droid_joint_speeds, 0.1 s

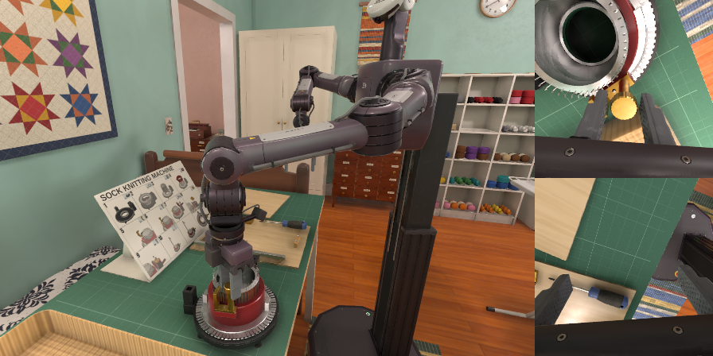R joints 110 49 -124 135 -67 -4 -109, 324 -180 217, 0 1 -100, -98 -17 0, 110. L joints 69 58 -76 51 -80 -6 123, 519 515 156, 0 -1 -100, -66 75 0, 33. Torso joints 905. Base. Camera 422 987 560, 4 -95 -32, -100 -4 0

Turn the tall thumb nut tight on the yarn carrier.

[0.00, 0.00, 0.00, 0.00, 0.00, 0.00, 0.00, 0.00, 0.00, 0.00, 0.00, 0.00, 0.00, 0.00, 0.00, 1.00, 0.000, 0.000, 0.000, 0.00]
